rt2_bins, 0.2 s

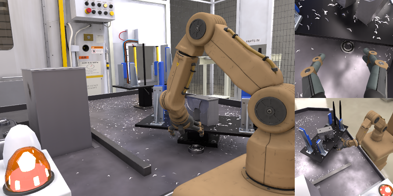R 416 -107 95, 37 -63 -68, -78 -61 14, 87, tips 0 -51 122, 10 50 123, -10 51 123. Camera -132 438 365, 81 -56 -17, -57 -82 -4

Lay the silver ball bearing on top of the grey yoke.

0 129 120 113 129 125 89 43 128 128 128 128 128 128 128 128 128
